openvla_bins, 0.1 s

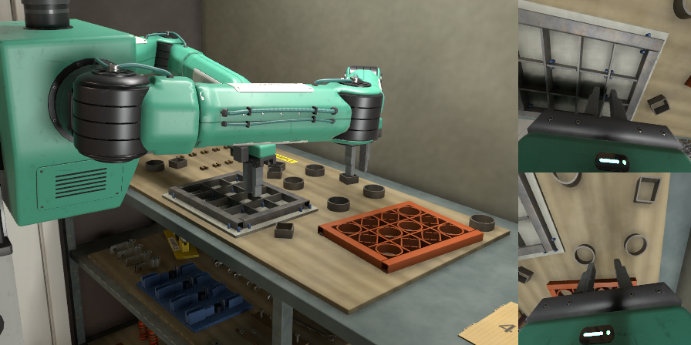R 233 -10 1439, -1 95 33, 77 -20 60, 36. L -14 39 1398, 0 94 33, 63 26 -73, 20. Base. Camera 1422, 1 -94 -33

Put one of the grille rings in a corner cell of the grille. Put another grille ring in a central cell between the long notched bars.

128 128 128 128 128 128 83 128 122 138 128 128 128 22 128 128 128
